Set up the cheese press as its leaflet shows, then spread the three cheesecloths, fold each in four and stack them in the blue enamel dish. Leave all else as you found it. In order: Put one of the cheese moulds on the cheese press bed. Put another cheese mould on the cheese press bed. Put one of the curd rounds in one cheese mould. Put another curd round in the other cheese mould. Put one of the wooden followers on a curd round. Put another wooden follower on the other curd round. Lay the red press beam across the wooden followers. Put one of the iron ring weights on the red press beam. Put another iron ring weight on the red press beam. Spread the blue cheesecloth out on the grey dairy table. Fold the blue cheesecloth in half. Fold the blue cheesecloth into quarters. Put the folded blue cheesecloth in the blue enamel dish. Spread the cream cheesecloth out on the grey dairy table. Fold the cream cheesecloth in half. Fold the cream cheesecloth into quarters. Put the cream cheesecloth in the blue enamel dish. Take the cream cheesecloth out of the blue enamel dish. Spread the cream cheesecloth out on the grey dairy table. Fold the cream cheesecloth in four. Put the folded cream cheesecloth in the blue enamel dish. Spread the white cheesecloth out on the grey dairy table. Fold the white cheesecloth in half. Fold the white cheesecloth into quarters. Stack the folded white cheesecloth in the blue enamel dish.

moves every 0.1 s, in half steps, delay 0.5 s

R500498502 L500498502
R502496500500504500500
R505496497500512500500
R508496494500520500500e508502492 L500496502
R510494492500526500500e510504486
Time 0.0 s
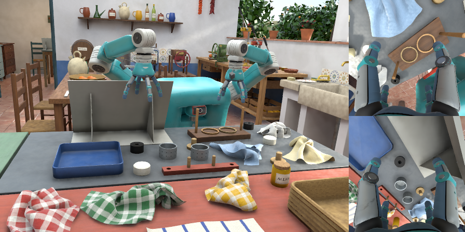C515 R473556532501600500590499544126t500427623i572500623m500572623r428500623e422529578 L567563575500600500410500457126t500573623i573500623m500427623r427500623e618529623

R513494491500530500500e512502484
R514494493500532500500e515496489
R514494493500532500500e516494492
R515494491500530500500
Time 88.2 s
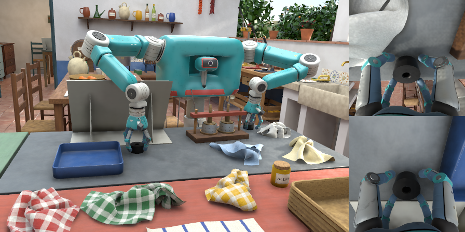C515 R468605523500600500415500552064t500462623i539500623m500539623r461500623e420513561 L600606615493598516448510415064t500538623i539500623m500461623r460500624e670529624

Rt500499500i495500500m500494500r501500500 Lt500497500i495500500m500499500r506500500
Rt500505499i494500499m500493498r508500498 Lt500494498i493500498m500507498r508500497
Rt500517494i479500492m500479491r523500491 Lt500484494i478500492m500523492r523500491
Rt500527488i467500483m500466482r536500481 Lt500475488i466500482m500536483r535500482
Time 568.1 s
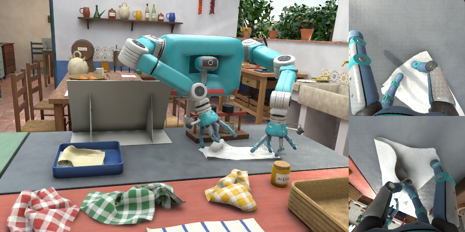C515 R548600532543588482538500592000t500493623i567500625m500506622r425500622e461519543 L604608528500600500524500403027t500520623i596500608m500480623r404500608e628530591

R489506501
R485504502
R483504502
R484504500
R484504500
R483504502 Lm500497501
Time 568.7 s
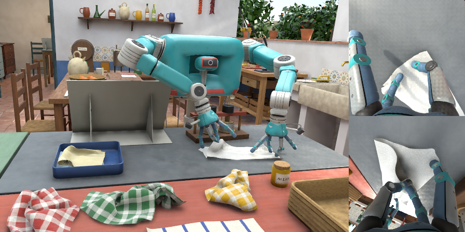C515 R547600532544588482538500592000t500493623i566500625m500506622r425500622e460519543 L604608528500600500524500403027t500520623i596500608m500480623r404500608e628530591

R483504502
R485504502
R487504503
R489504503
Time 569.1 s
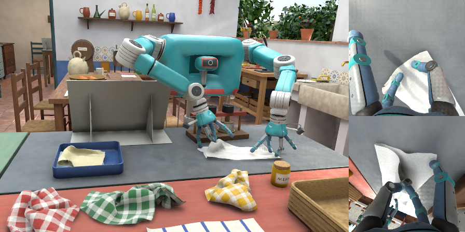C515 R545600532544588482538500592000t500493623i566500625m500506622r425500622e458519544 L604608528500600500524500403027t500520623i596500608m500480623r404500608e628530591

R491504502
R493504502
hold
hold
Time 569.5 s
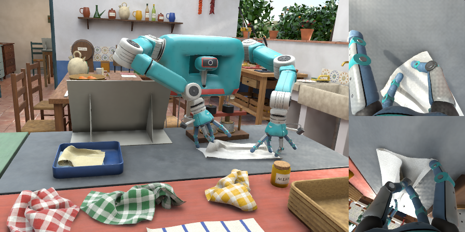C515 R542600532544588482538500592000t500493623i566500625m500506622r425500622e455518544 L604608528500600500524500403027t500520623i596500608m500480623r404500608e628530591

Lm500497501
hold
R498504501
R502504500
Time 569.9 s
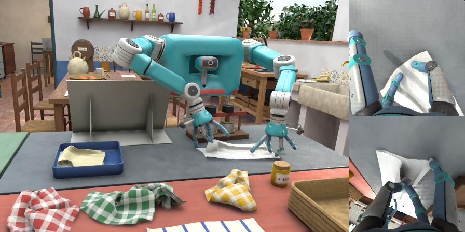C515 R542600532544588482538500592000t500493623i566500625m500506622r425500622e455518544 L604608528500600500524500403027t500520623i596500608m500480623r404500608e628530591

R506504501 Lt500501501
R512502501e513498497 L501504502
R516502502
R518502502
R514496501
R508490502
R504484501
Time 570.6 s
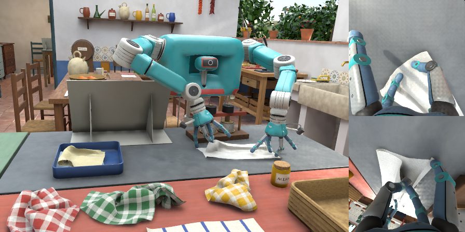C515 R543600532543588482538500592000t500493623i569500624m500506622r425500622e457518544 L604608528500600500524500403027t500520623i596500608m500480623r404500608e628530591

R500482502
R500484502
R500486502
R500490502
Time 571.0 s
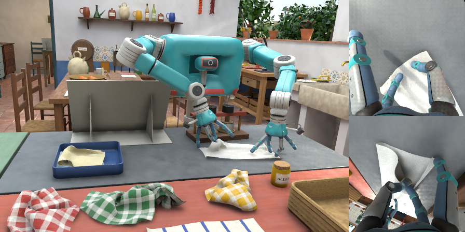C515 R546599532543588482538500592000t500493623i574500622m500506622r425500622e459518543 L604608527500600500524500403027t500520623i596500608m500479623r404500608e628530591

Lt500502501
Lm500498502
hold
hold
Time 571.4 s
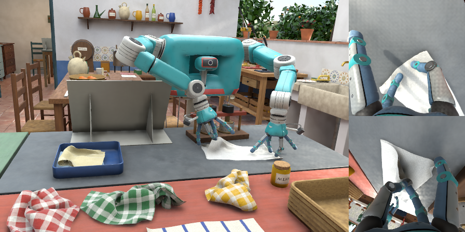C515 R546597533544588482538500592000t500493623i575500622m500506622r425500622e458516543 L604608527500600500524500403027t500520623i596500608m500479623r404500608e628530591

Lm500498501
hold
R500498498 Lt500502500
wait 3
R499500504501494504500
R494500507502488507500
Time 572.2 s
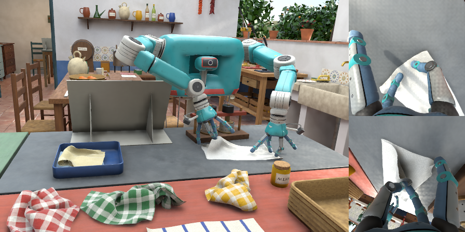C515 R546596533544588482538500592000t500493623i575500622m500506622r425500622e458516543 L604608528500600500524500403027t500520623i596500608m500480623r404500608e628530591

R492502508503482511500
R489504510504478516500
R489504510506476516500 Lt500501501
R489502512506476516500e517486498
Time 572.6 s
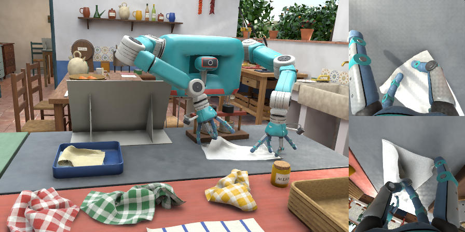C515 R546596533543589483537500593000t500493623i575500622m500506622r425500622e459516543 L604608528500600500524500403027t500521623i596500608m500480623r404500608e628530591

R489504512504476516500e517488498
R491504510504476516500e517492498
R491506510506476516500
R491504510506476516500
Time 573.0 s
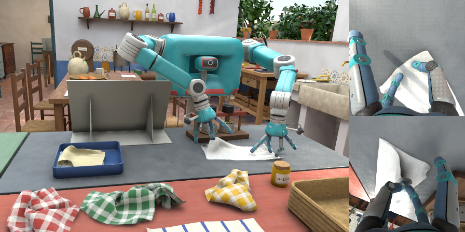C515 R544597535536593492522500597000t500493623i575500622m500506622r425500622e461513543 L604608528500600500524500403027t500521623i596500608m500480623r404500608e628530591

R491506510506476516500
R491510510509476515500
R491512510511478515500
R493512511510478517500
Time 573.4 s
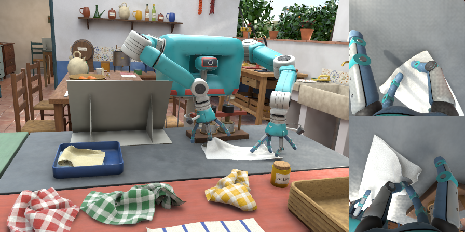C515 R541599537525597502505497600000t500493623i575500622m500506622r425500622e465511543 L604608528500600500524500403027t500520623i596500608m500480623r404500608e628530591

R493512511510478517500
R495514511511478515500
R494514509509480515500
R494510507507482512500
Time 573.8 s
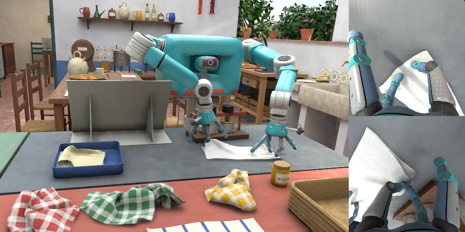C515 R539601540513598511488490599000t500493623i575500622m500506622r425500622e470513542 L604608528500600500524500403027t500520623i596500608m500480623r404500608e628530591

R496508507506486510500
R499506506504490507500
hold
hold
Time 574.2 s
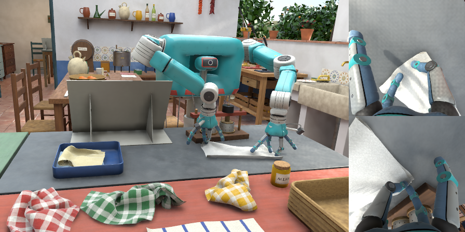C515 R537605542499598520474481595000t500493623i575500622m500506623r425500622e476517542 L604608528500600500524500403027t500520623i596500608m500480623r404500608e628530591

hold
Rt500526479i503500499m500465467r498500499 Lt500501500
Rt500514490i510500495m500479484r490500495
Rt500498498i518500489m500500497r485500491 Lm500497501
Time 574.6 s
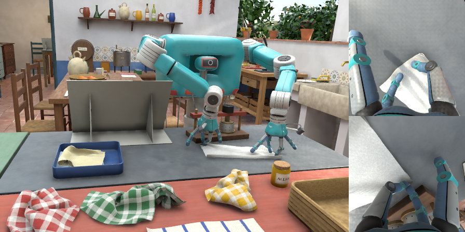C515 R537606543492597523468476592000t500493623i575500622m500506623r425500622e479519543 L604608528500600500524500403027t500520623i596500608m500480623r404500608e628530591

Rt500492500m500509500r487500492
Rt500491500i511500492m500511501r491500494
Rt500493502i507500494r493500494
Rt500498501m500504502 Lt500501501
hold
Rr498500498
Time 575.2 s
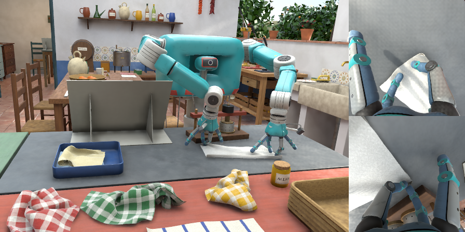C515 R537606543492597523468476592000t500492622i586500616m500506621r414500617e479519543 L604608528500600500524500403027t500520623i596500608m500480623r404500608e628530591

Rm500499500
hold
Rr496500497
Lm500498502
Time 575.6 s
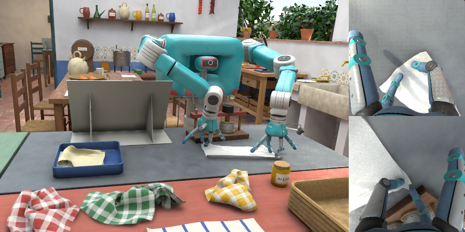C515 R537606543492597523468476592017t500485623i595500609m500516623r409500613e479519543 L604608528500600500524500403027t500520623i596500608m500479623r404500608e628530591

R500496502500498500500 L501498504t500502501
R500492500r497500497 L501488504
R500488500498498500500r497500497 L501474502m500498501
R500482500496498499500r497500497 L501460504t500500499m500500499
R498480500497498497500r498500498 L504454509t500499499m500501499
R500482500497500497500 L511456515m500502499
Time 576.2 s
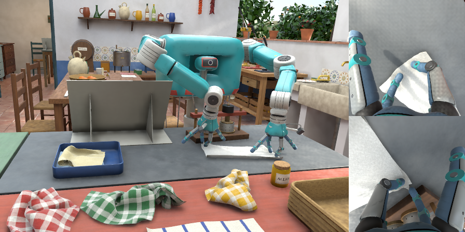C515 R537606543492597523468476592016t500485623i596500608m500515623r407500612e479519543 L604608528500600500524500403027t500520623i596500608m500480623r404500608e628529591

R500482498496500499500 L518464521
R500482498496498499500r498500498 L522472528
R500480498496498499500r498500498 L525474531
R502482499497498497500r498500498 L527476533e539472518
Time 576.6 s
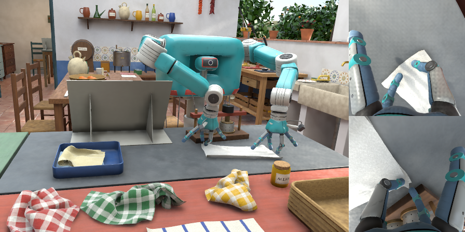C515 R537604543492597521466477591016t500485623i596500608m500515623r407500611e478516542 L604603528500600500524500403029t500521623i596500608m500478624r404500608e631525592

R503484497497496497500 L527478533
R503484495496496499500 L525478531
R504486493494494499500 L525478531
R506486493493492496500 L527476533
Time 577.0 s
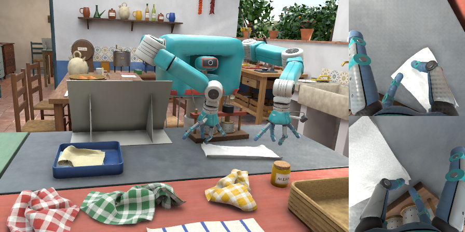C515 R537601542493598519465480592016t500485623i596500608m500515623r409500613e477513542 L608596533500600500523500403028t500521623i596500608m500480624r404500608e640519595

R506488493493492496500 L527476533
R506488491495492497500 L525478533
R506490491495492497500 L525478531
R506490491495492497500 L525478531
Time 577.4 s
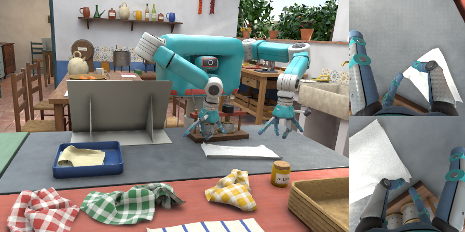C515 R538597540494599516463483591016t500485623i596500608m500515623r410500614e477511542 L614591540500600500523500403027t500521623i596500608m500480623r404500608e648514600

R506490491493492496500 L525476533
R508488492493492496500 L525476533
R508488492494492499500 L527476531
R509490490494492499500 L527478531
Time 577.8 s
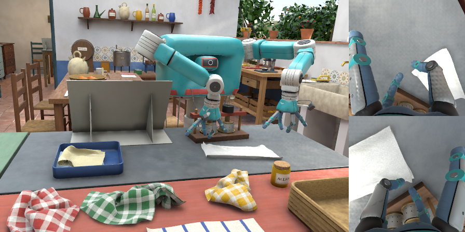C515 R539595538496599511457488589016t500485623i596500608m500515623r410500614e477510543 L620587546500600500523500403027t500521623i596500608m500480623r404500608e656510606

R506490491495492497500 L525478531
R504490493495492497500 L521480530
R504492493495494497500 L517482525
R505494495496496499500 L512486517
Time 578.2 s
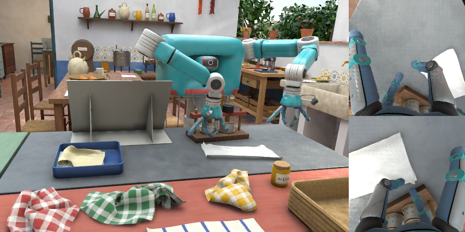C515 R541594536498600506451494587016t500485623i596500608m500515623r410500614e478508543 L625583553500600500523500403027t500521623i596500608m500480623r404500608e662506613

R503494497498498500500 L510490511
hold
L499498504
hold
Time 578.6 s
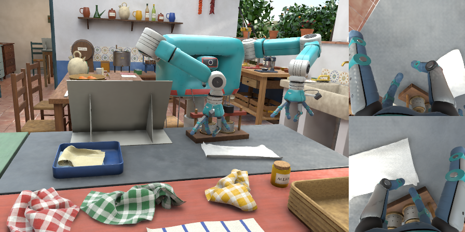C515 R542592534499600502446498584016t500485623i596500608m500515623r410500614e478507543 L631579559500600500523500403027t500521623i596500608m500480623r404500608e666503619

hold
hold
L500496502
R499496504
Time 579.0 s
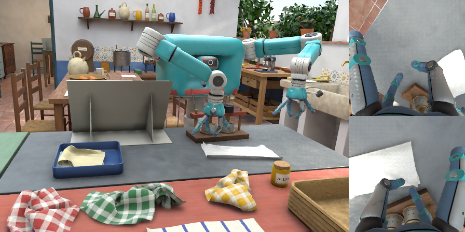C515 R543592533500600501445499583016t500485623i596500608m500515623r410500614e478507543 L632577561500600500523500403027t500521623i596500608m500480623r404500608e667502620

hold
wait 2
R506498501500492500500t500492500m500508500
R514500501498482500500t500484500m500516500
R525502500498474500500t500477500m500524500
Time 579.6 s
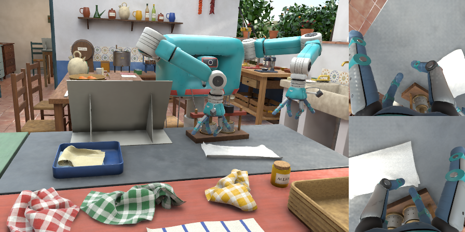C515 R543592533500600501445499584016t500485623i596500608m500515623r410500614e478507543 L632578561500600500523500403027t500521623i596500608m500480623r404500608e667503620

R531502499500468500500t500477500m500524500
R533504500500464500500
R533504500500464500500
R533502500500464500500
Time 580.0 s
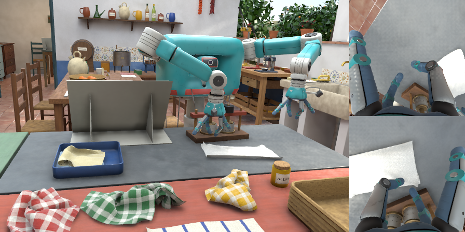C515 R544592533500600500440500580028t500478624i596500608m500520623r410500614e479508543 L632577561500600500523500403027t500521623i596500608m500480623r404500608e667502620

R533502500500464500500
R533502498500464498500
R533502498500464498500m500501500
R529502499500466500500
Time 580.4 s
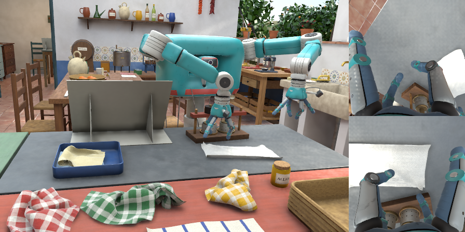C515 R551593532500600500422500562073t500456624i596500608m500543624r410500614e486511544 L632578561500600500523500403027t500521623i596500608m500480623r404500608e667502620

R525502500498466500500
R522502501498464500500
R522504501500466500500
R525510500500472500500
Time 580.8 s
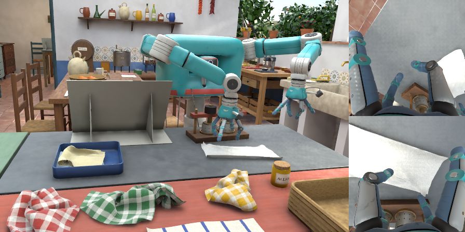C515 R559594532500600501408500539075t500455624i596500608m500544623r410500614e492514545 L632578561500600500523500403027t500521623i596500608m500480623r404500608e667502620

R527516500500478500500
R523520499500480500500
R519524498500480500500
R515528499499484498500
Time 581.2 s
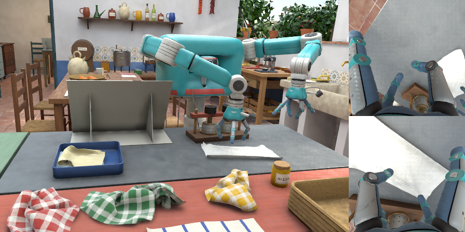C515 R564595532500600500401500514075t500455624i596500608m500544623r410500614e498516547 L632577561500600500523500403027t500521623i596500608m500480623r404500608e667502620

R510532502499488498500
R504530501
R500526502500498500500
R500518502
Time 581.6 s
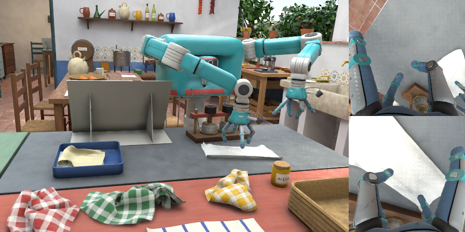C515 R569600531499600501400499498075t500455624i596500608m500544623r410500614e504521549 L632578561500600500523500403027t500521623i596500608m500480623r404500608e667502620

R500512502
R500506502
hold
hold
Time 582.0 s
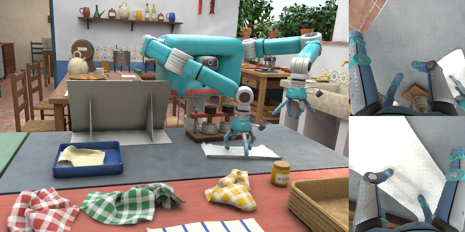C515 R570607531500600500400500492075t500455624i596500608m500544623r410500614e506526551 L632578561500600500523500403027t500521623i596500608m500480623r404500608e667502620

Rt500505500m500495500r494500495
hold
Rt500505500
Rt500505500m500495501
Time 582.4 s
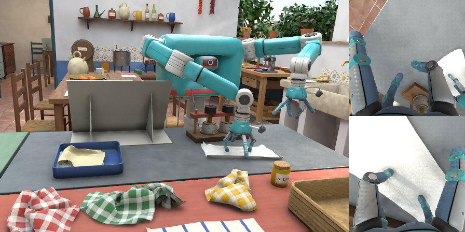C515 R571608531500600500400500492076t500456623i596500608m500545623r410500614e507527552 L632577561500600500523500403027t500521623i596500608m500480623r404500608e667502620

Rt500505500m500495501
Rt500505500
Rt500505500m500495500
Rt500505500m500495500
Rt500505500m500495500
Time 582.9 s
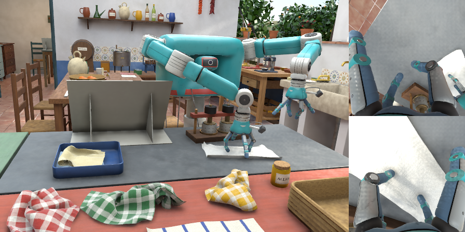C515 R571608531500600500400500492070t500460623i596500608m500543623r405500609e507527552 L632577561500600500523500403027t500521623i596500608m500480623r404500608e667503620

Rt500505500m500495500
Rt500505500m500495500
Rt500505500
Rt500505500m500496501
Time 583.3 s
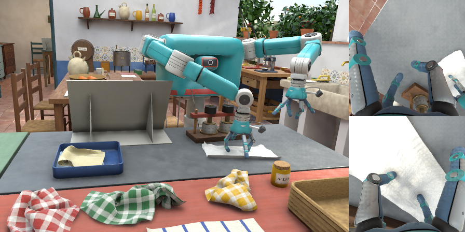C515 R571608531500600500400500492062t500464623i596500608m500540623r404500609e507527552 L632577561500600500523500403027t500521623i596500608m500480623r404500608e667503620

Rt500505500m500496501
Rt500505500m500496500
Rt500505500m500495500
Rt500505500m500495500
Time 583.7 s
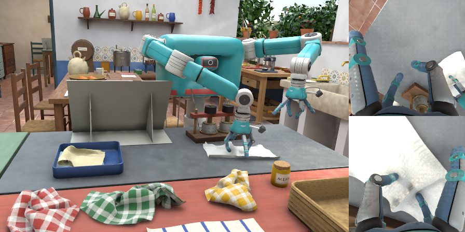C515 R571608531501600500400501492053t500469623i596500608m500537623r404500609e507527552 L632577561500600500523500403027t500521623i596500608m500480623r404500608e667503620

Rt500505500
Rt500504500m500496500
Rt500504500m500496500
Rt500504500
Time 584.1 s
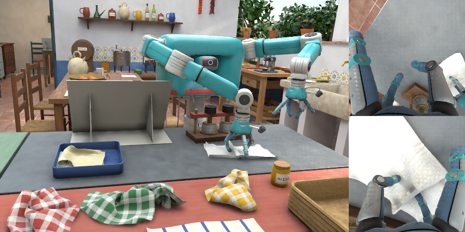C515 R571608531500600500400500492045t500475623i596500608m500534623r404500609e507527552 L632577561500600500523500403027t500521623i596500608m500480623r404500608e667503620

Rt500504501m500496501
Rt500504501
Rt500504501m500496501
Rt500505500m500496500
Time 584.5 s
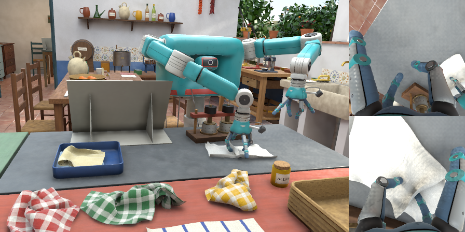C515 R571608531500600500400500492036t500481623i596500608m500530622r404500609e507527552 L632577561500600500523500403027t500521623i596500608m500480623r404500608e667503620

Rt500505500m500495500
Rt500505500m500495500
Rt500504500
Rt500504501m500496501
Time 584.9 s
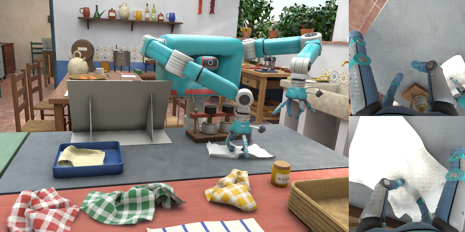C515 R571608531500600500400500492027t500486623i596500608m500527623r404500609e507527552 L632577561500600500523500403027t500521623i596500608m500480623r404500608e667502620

Rt500504501m500496501
Rt500504501
Rt500504500m500496500
Rt500504500m500495500
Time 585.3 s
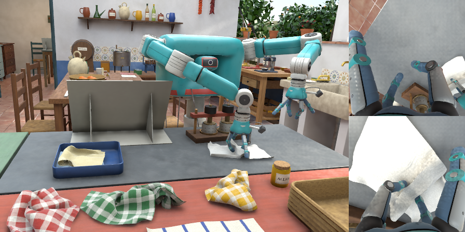C515 R571608531500600500400500492015t500493623i596500608m500521622r404500609e507527552 L632577561500600500523500403027t500521623i596500608m500480623r404500608e667503620

Rm500495500
Rt500506496m500491496
Rt500518487i499500502m500474484r502500502
Rt500527477i497500503m500462470r505500504
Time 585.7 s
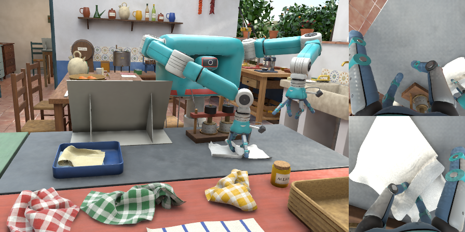C515 R571608531500600500400500492006t500498623i596500608m500518623r404500609e507527552 L632577561500600500523500403027t500521623i596500608m500480623r404500608e667502620

Rt500527475i495500504m500462468r507500506
Rt500526476i495500504
Ri495500504r505500504
Ri495500504r505500504
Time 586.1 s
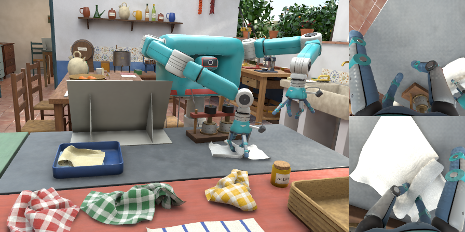C515 R571608531500600500400500492000t500502622i596500608m500515622r404500609e507527552 L632578561500600500523500403027t500521623i596500608m500480623r404500608e667503620

Ri494500504
Ri494500504
Ri494500504
Ri494500503r501500501
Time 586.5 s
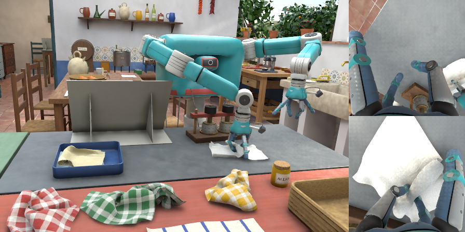C515 R571608531500600500400500492000t500503621i591500613m500515622r411500615e507527552 L632577561500600500523500403027t500521623i596500608m500480623r404500608e667502620

Ri494500503
Ri494500503
Ri495500503
hold
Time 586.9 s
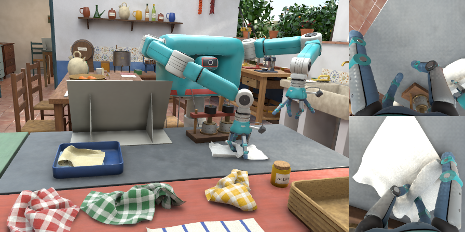C515 R571608531500600500400500492000t500503621i584500617m500515622r414500617e507527552 L632577561500600500523500403027t500521623i596500608m500480623r404500608e667502620

hold
hold
Ri499500500
hold
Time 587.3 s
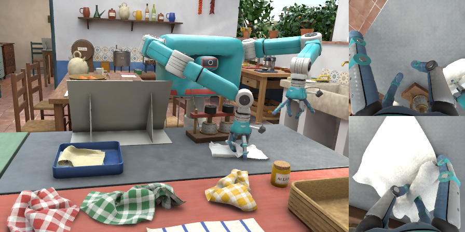C515 R571608531500600500400500492000t500503621i578500621m500515622r416500618e507527552 L632577561500600500523500403027t500521623i596500608m500480623r404500608e667502620

R496502501
R496492501
R496482501
R498466500500500500500
R500454500
R500450500500498500500
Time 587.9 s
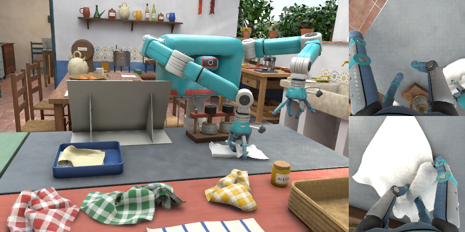C515 R571608531500600500400500492000t500503621i575500622m500515622r416500618e507527552 L632577561500600500523500403027t500521623i596500608m500480623r404500608e667503620

R498454500
R497454497
R495452497
R493452496500498500500
